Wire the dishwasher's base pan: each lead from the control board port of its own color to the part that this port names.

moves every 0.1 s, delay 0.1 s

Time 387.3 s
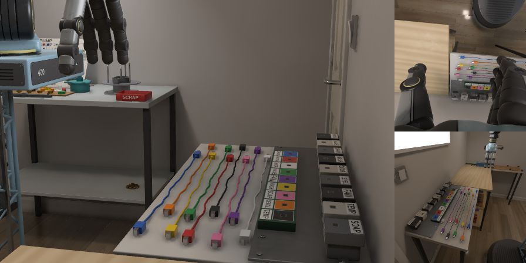C513 R454518471500600500517500599152t500408676i530590678m500590678r470590678e391387547

hold
Ri500503499r500503499
Ri500513494r500513494
Ri500520490r500520490
Ri500528482r500528482
Ri500522485r500522485
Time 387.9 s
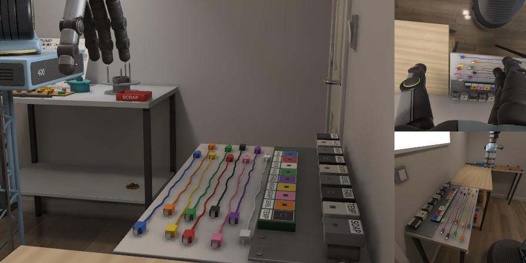C513 R454518471500600500517500599152t500408676i530605672m500590678r470605672e391387547

Ri500515489r500515489
Ri500508494r500508494
hold
hold
R501501503501502499500t500504500m500497500
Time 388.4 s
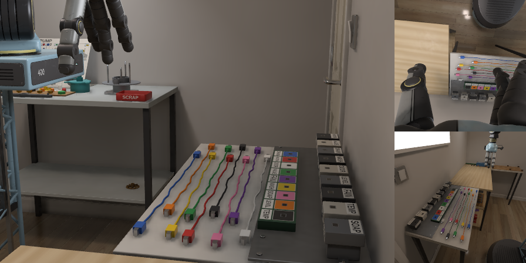C513 R454518471500600500517500599152t500407676i530624657m500590678r470624657e391387547

R502503506502505498500t500507500m500493500
R503506512504509496500t500510500m500490500
R505508516505513494500t500511500m500489500
R506509519506515493500t500510499m500490499
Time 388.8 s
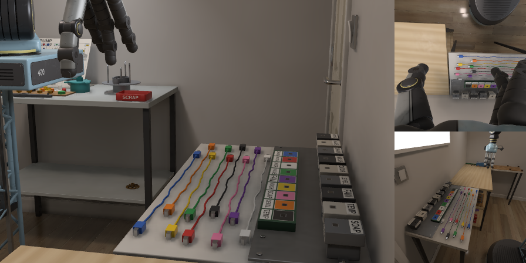C513 R455519474503600502523497597146t500414676i530623658m500583679r470623658e391387547

R506509520507516493500t500508499m500490499
R506510520507516493500t500507499m500490499
R506510520507516493500t500506500m500489500
R505508518506513493500t500507500m500489500
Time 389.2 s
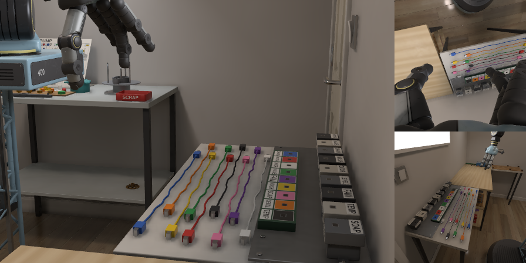C513 R458523482514599509544485589122t500425676i530623658m500570678r470623658e389386547

R504506514504510494500t500507500m500488500
R502504508503506497500t500508500m500488500
R501502504502503499500t500509500m500488500
Rt500509500m500488500
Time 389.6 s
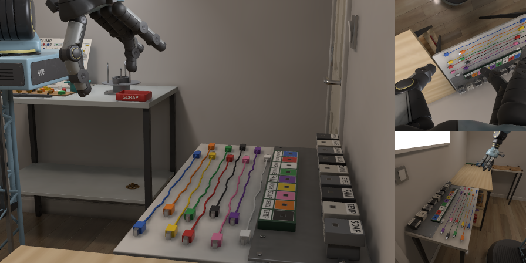C513 R460526488523596513556476580101t500432676i530623658m500556678r470623658e388386548

Rt500509500m500488500
Rt500509500m500488500
Rt500509500m500488500
Rt500509500m500488500
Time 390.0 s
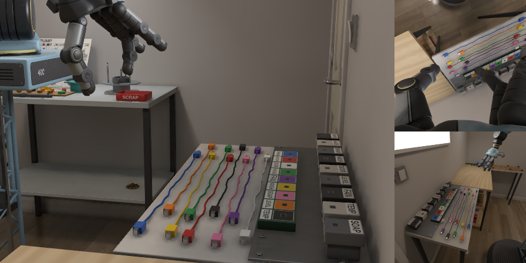C513 R460526488523596514556475579078t500441676i530623658m500542678r470623658e387386548

R501500501t500510500m500488500
R503502503501502499500t500511500m500488500
R506504505502504499500t500512500m500495500
R508505507503505499500t500512500m500496500
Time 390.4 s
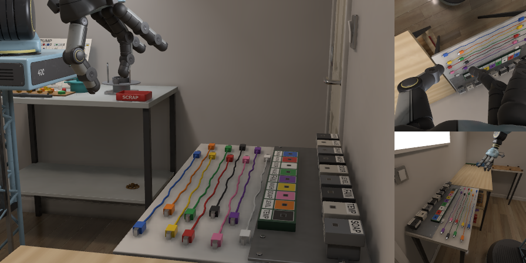C513 R460526489524596514557475578054t500452676i530623658m500529678r470623658e388386548

R511506510504506499500t500512500m500496500
R513508513504507499500t500512500
R515510515505509499500t500513500
R517511517507511499500t500504499i500501499m500495499r500501499e502505490
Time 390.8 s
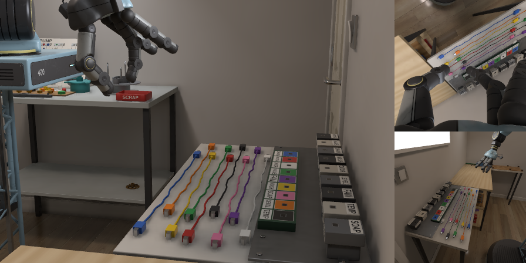C513 R465529493526595517563470572035t500465676i530623658m500523678r470623658e389387546

R519512519508512498500t500512496i500498501m500480493r500498501
R520512521509513498500t500502500i500501499m500501501r500501499
R521513524510514499500t500502500m500501500
R523514526510515500500t500500502i500503497m500511504r500503497e507507488
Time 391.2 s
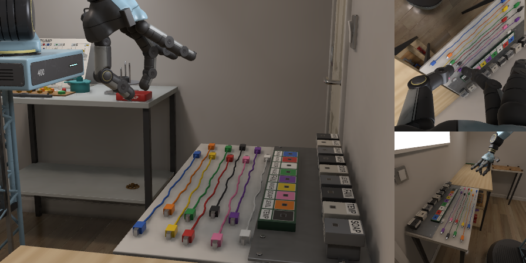C513 R471533499530593521572463559016t500474675i530621661m500513675r470621661e391389542

R523514527511517500500t500501501i500505496m500506501r500505496e506508487
R522514529513518500500m500504501e506508486
R523515531514519501500e508509486
R524515531514521502500e509510485
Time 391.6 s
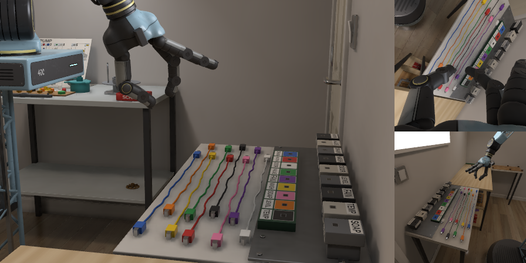C513 R482540512536589529584456530024t500475676i530622660m500522678r470622660e394392537

R524515532515522503500e509511485
R524514532516523504500e509512484
R524514532516523504500e510513484
R523514532517524505500e510513484
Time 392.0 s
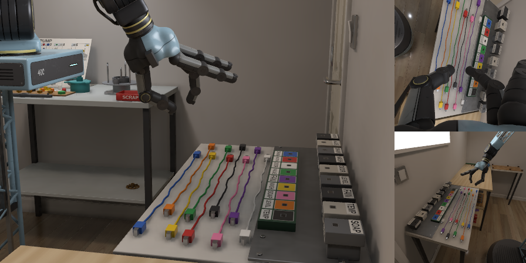C513 R492546526542584535590458493024t500475676i530623658m500522678r470623658e399397532

R523513531517526506500e510514484
R523513529518527507500e510515483
R522513526518528508500e511516483
R521514525518528509500e511517483
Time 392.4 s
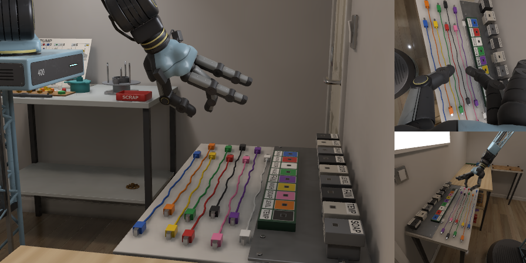C513 R502552539548579538583473451024t500475676i530623658m500522678r470623658e404402525

R520514523518529510500e511517483
R518514521518530511500e510518483
R517514519518530512500e510518483
R515514519519530512500
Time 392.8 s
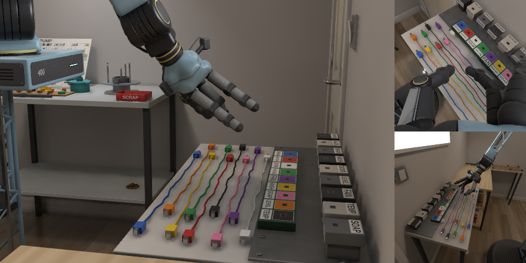C513 R511558548552577537556502417024t500475676i530623658m500522678r470623658e409409519

R513514519518530513500
R509516518518530514500e510520485
R507516519518530515500e509521483
R504516519518529516500e508522483
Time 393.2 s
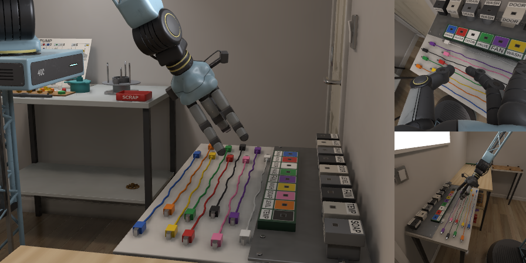C513 R516564556553577535513533406024t500475676i530623658m500522678r470623658e415416514

R502514520517528516500e509520486
R500515521516527517500e510520488
R497515523516526517500e510519489
R494515524516527518500e511520489
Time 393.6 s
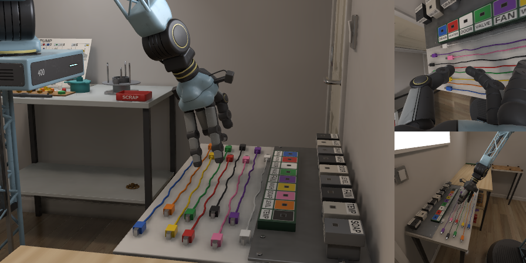C513 R517571564549581533467552421024t500475676i530623658m500522678r470623658e419425508

R492513525515525519500e511519491
R491511524513523518500e510517492
R489510525513522518500
R488509525512520517500
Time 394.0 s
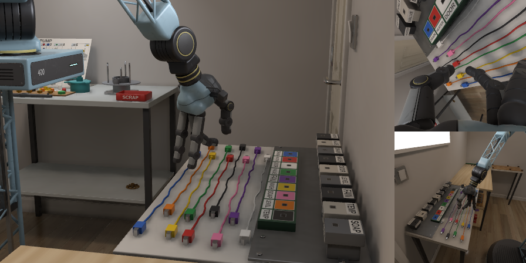C513 R514576574539585535429552452024t500475676i530623658m500522678r470623658e423432504

R488507524511518516500e507517492
R487506524510517516500e506518491
R487504522509515516500e505518491
R487503521508514515500e505516493
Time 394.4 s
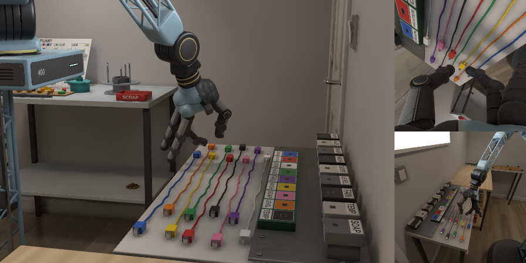C513 R508580584529587540409538483024t500475676i530623658m500522678r470623658e426439502

R488502520507512514500
R489501518506511513500
R490500516506510511500e504511496
R490500515505508510500e503512495
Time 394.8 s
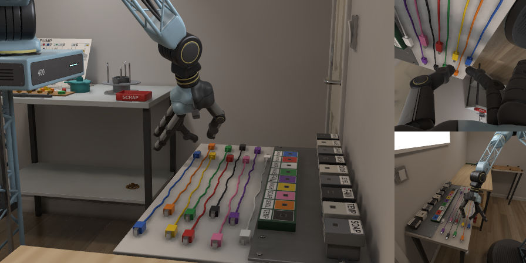C513 R504580592520588544402521502024t500475676i530623658m500522678r470623658e429443500

R491500512504507509500e502511495
R493500509503505507500
R495500508503504506500
R496499506502503504500
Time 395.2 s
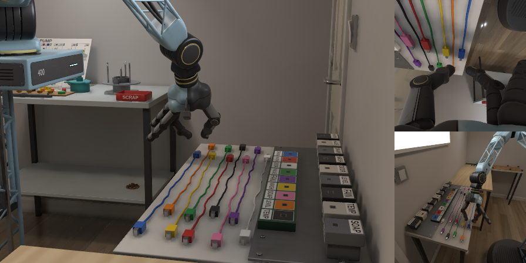C513 R499580598513587548401506516024t500475676i530623658m500522678r470623658e430447499

R498499503501502503500
R499499502
hold
R500500500
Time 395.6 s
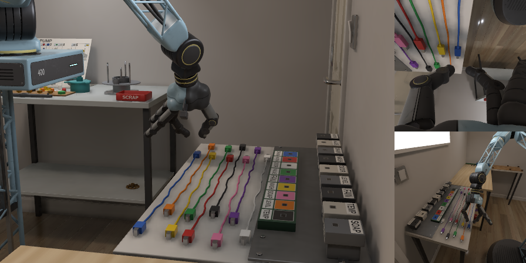C513 R498580600510587549402501519024t500475676i530623658m500522678r470623658e431448499

hold
hold
R501504500
R501508500
R501514499
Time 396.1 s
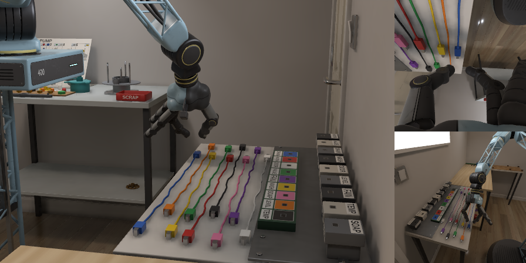C513 R498581600510587549402501519024t500475676i530623658m500522678r470623658e431448499

R501519499
R501520499500501500500
R501517499
R501511499
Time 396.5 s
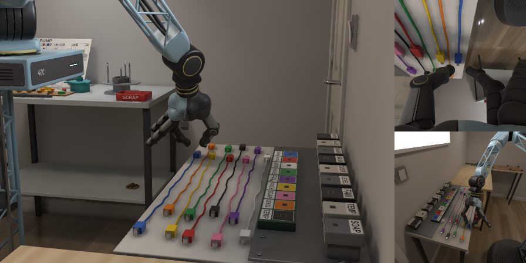C513 R499588599510587549402501519024t500475676i530623658m500522678r470623658e435452499

R500507500
R500504500
R500501500
hold
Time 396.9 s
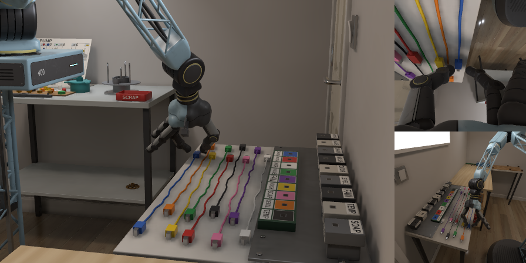C513 R499591599510587549402501519024t500475676i530623658m500522678r470623658e437454499

hold
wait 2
R500501500
hold
hold
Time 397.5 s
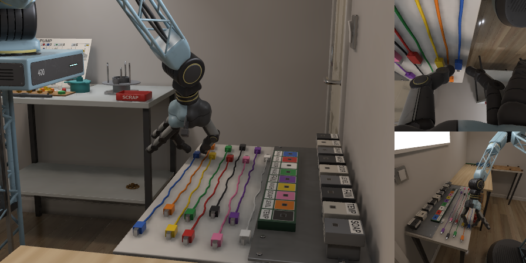C513 R499592599510587549402501519024t500475676i530623658m500522678r470623658e437454499

hold
R500501500
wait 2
R500501500
hold
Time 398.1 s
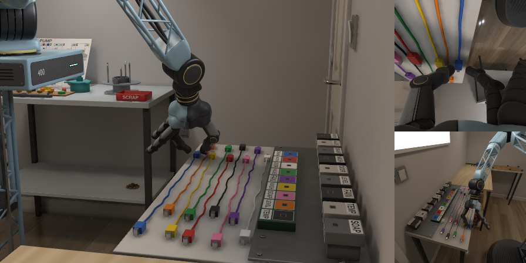C513 R499592599510587549402501519024t500475676i530623658m500522678r470623658e437454499

hold
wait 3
R500501500
hold
hold
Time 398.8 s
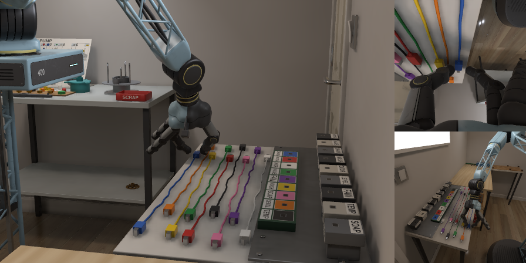C513 R499592599510587549402501519024t500475676i530623658m500522678r470623658e437454499

hold
hold
R500501500
hold
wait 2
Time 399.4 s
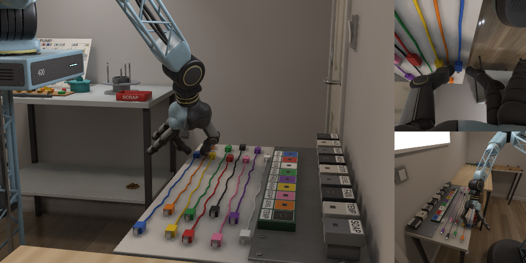C513 R499593599510587549402501519024t500475676i530623658m500522678r470623658e438455499

R500501501
hold
R500501500
hold
hold
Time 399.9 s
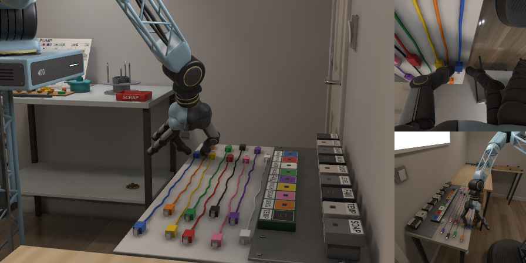C513 R499593599510587549402501519024t500475676i530623658m500522678r470623658e438455500

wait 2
R499501500
hold
R500501500
hold
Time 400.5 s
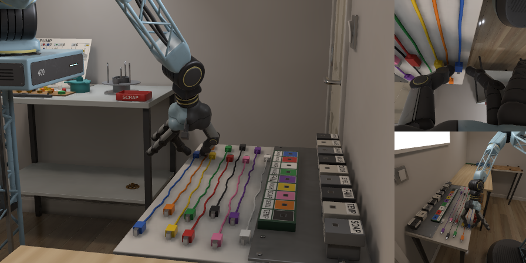C513 R499593599511587549402501519024t500475676i530623658m500522678r470623658e438455500

hold
R500501501
hold
R500502500
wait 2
R497502501
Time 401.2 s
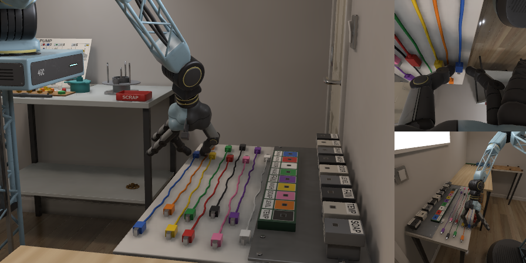C513 R499593599511587549402501519023t500476676i530623658m500522678r470623658e438455500

R494501502
R490501503
R489500503
R490499502
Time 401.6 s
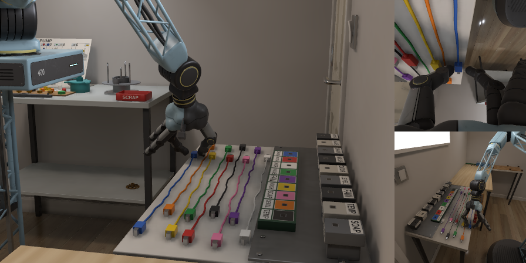C513 R497593600511587549402501520025t500474676i530623658m500522678r470623658e438453500

R494497501
R499490498
R503483496
R504483495
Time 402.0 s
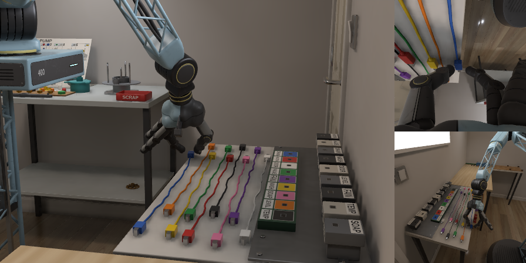C513 R495591599511587549402501520024t500475676i530623658m500522678r470623658e436451500

R504487496
R503493498
hold
hold
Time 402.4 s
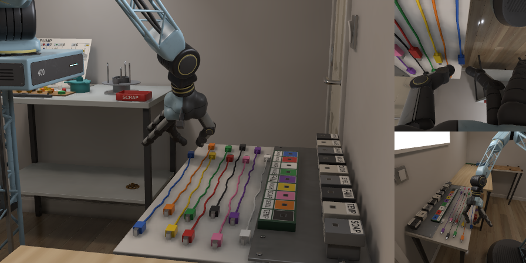C513 R496586598510587549402501520024t500475676i530623658m500522678r470623658e432450498

hold
hold
R499503499501497500500t500498500m500502500
R498506499503494499500
R498509498504493499500
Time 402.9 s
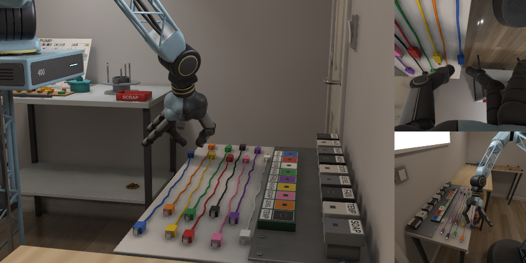C513 R496587598509586550401501517025t500474676i530623658m500523678r470623658e431452497

R499511498504494499500
R499512500
R500511499501499500500
R500508500
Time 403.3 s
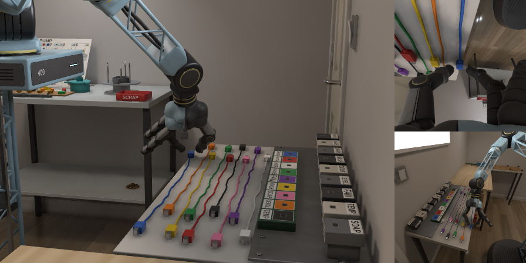C513 R495591597506584554401501510028t500473676i530623658m500524678r470623658e429464490

R500506500
R500505500
R500503500
hold
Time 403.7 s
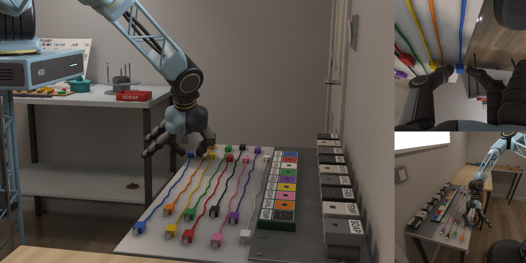C513 R495594597506584554400501510028t500473676i530623658m500524678r470623658e430467490

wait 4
Rt500503500i500501499m500497500r500501499
Rt500505500m500495500
hold
R499502500t500505500i500502498m500495500r500502498
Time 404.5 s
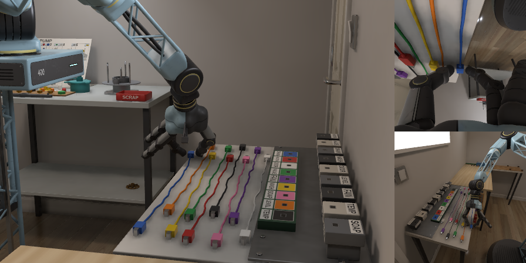C513 R496594597507584554400502510023t500475676i530623659m500521678r470623659e430466490

Rt500505500m500495500
Rt500505500m500495500
Rt500506500m500495500
Rt500502500m500499500
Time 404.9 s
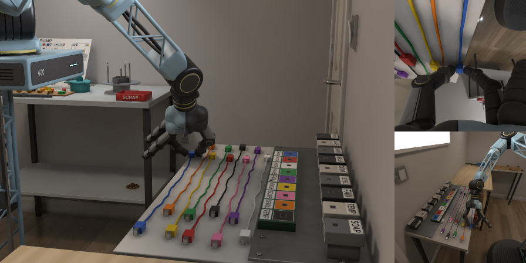C513 R496594597507584554400502510016t500477677i530622659m500517678r470622659e430466490

Rt500506498i500501499m500493497r500501499
Rt500511496i500498502m500486494r500498502
Rt500514494i500494505m500481491r500494505
Ri500491507r500491507
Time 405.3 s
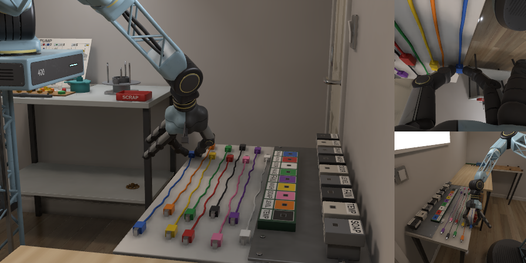C513 R496594597507584554401502510013t500478676i530620661m500515678r470620661e430466490

R499500501t500514495i500491507r500491507
R499497501i500494504m500482493r500494504
R501491500498500501500i500497502r500497502
R505483499496500501500t500509497i500498501m500488496r500498501
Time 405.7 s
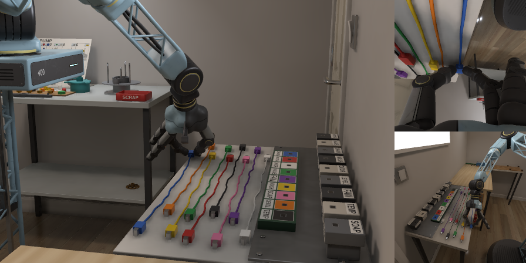C513 R495593597506584554400501510012t500479676i530610669m500515678r470610669e430466490

R512475499492500502500t500506498i500496503m500492497r500496503
R518470498487501502500
R523468498484501503500t500507498m500489496
R527468498482501503500t500506498i500501499m500490496r500501499
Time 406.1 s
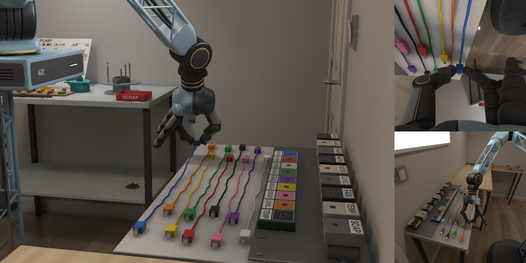C513 R501582596505591542401501511013t500479676i530606671m500516678r470606671e434451499

R532470497480501503500t500508497m500488495
R536472497479501503500t500509497m500486494
R540476497479501503500t500510496i500498501m500484493r500498501
R543481494479501503500t500511496i500496502m500483493r500496502
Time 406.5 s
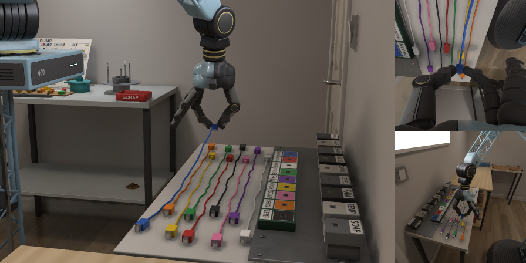C513 R514570595501599516401499512013t500479676i530607670m500515678r470607670e445431521

R544484494479501503500t500513495i500495503m500481492r500495503
R542486495479501503500i500496502r500496502
R538489496478501503500i500496502r500496502
R533493497478501503500
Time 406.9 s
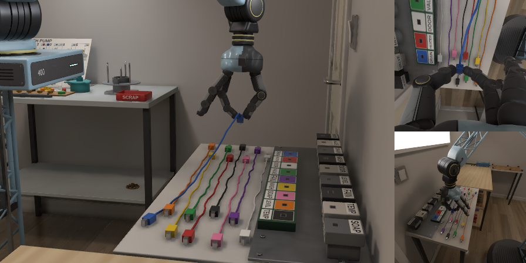C513 R532564592497599488401499514012t500480676i530602673m500515678r470602673e458427541

R528497498478501503500i500497501r500497501
R523500499478501503500
R520502499479501503500i500497501r500497501
R519502499479501503500i500496502r500496502
